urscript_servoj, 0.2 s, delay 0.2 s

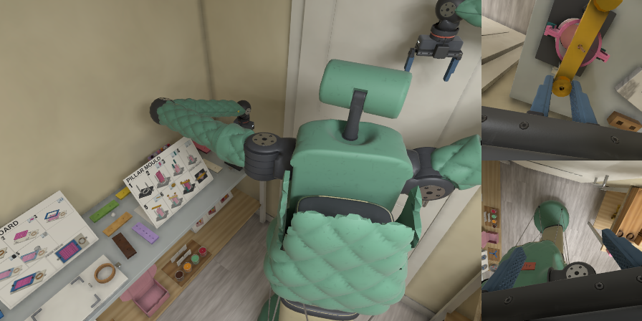R joints 10 132 37 135 151 -87 54, 347 -235 782, 0 0 -100, 0 -100 0, 110. L joints 82 64 -108 101 -99 66 23, 715 456 137, -1 0 -100, 27 96 0, 25. Torso joints 878. Base. Camera -651 135 1289, 70 18 -69, 21 -98 -4
servoj([0.1824, 2.2980, 0.6430, 2.3547, 2.6387, -1.5216, 0.9449]) # right
rq_move(0) # right
servoj([1.4247, 1.1155, -1.8788, 1.7551, -1.7239, 1.1549, 0.4094]) # left
rq_move(196) # left
set_torso([0.878])
set_base([0.000, 0.000, 0.0000])

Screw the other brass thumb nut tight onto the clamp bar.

servoj([0.1827, 2.2986, 0.6436, 2.3532, 2.6397, -1.5229, 0.9445]) # right
servoj([1.4444, 1.1120, -1.9027, 1.7520, -1.7134, 1.1463, -0.4842]) # left
rq_move(255) # left
set_base([0.000, 0.000, -0.0002])
